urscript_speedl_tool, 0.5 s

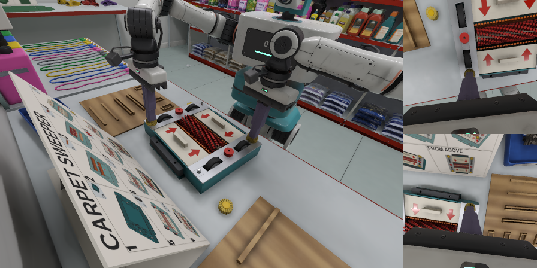R -132 351 482, -1 100 -2, -65 1 76, 0. L 192 351 431, -1 100 -1, -65 0 76, 0. Base. Camera 428, 5 65 76, 100 -8 0

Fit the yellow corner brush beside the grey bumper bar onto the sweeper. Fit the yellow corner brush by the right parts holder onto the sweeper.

speedl(in_tool([-0.022, 0.005, -0.069, 0.00, -0.01, -0.27]), a=5) # right
rq_move(255) # right
speedl(in_tool([0.020, -0.010, -0.070, 0.00, 0.00, 0.00]), a=5) # left
rq_move(255) # left
set_base([0.000, 0.000, 0.000])
